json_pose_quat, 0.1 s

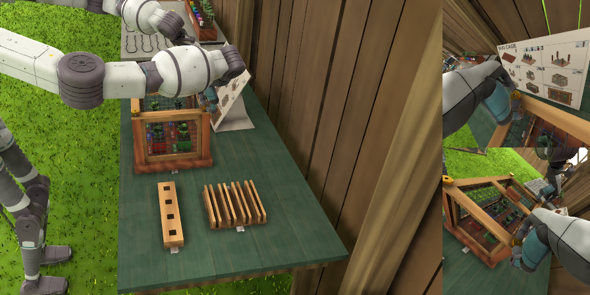R 793 -178 249, 0 0 -100, -23 97 0, 9, tips 24 36 133, 26 77 135, 9 54 82. L 785 175 248, -1 0 -100, -64 -77 0, 9, tips 24 -36 133, 26 -78 135, 9 -54 81. Base. Camera 576 -1374 939, 18 80 -58, 98 -20 3
{"right": {"position": [0.793, -0.178, 0.249], "rotation": [0.002, 0.118, -0.993, -0.001], "gripper": 0.009, "thumb": [0.024, 0.036, 0.133], "index": [0.026, 0.077, 0.135], "middle": [0.009, 0.054, 0.082]}, "left": {"position": [0.785, 0.175, 0.248], "rotation": [0.001, -0.940, 0.342, 0.004], "gripper": 0.009, "thumb": [0.024, -0.036, 0.133], "index": [0.026, -0.078, 0.135], "middle": [0.009, -0.054, 0.081]}, "base": [0.000, 0.000, 0.000]}

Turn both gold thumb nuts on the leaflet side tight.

{"right": {"position": [0.792, -0.181, 0.249], "rotation": [0.003, -0.074, -0.997, -0.005], "gripper": 0.000, "thumb": [0.024, 0.042, 0.130], "index": [0.027, 0.071, 0.133], "middle": [0.009, 0.055, 0.080]}, "left": {"position": [0.786, 0.175, 0.248], "rotation": [-0.002, -0.845, 0.534, 0.001], "gripper": 0.000, "thumb": [0.024, -0.042, 0.131], "index": [0.027, -0.071, 0.133], "middle": [0.009, -0.055, 0.079]}}
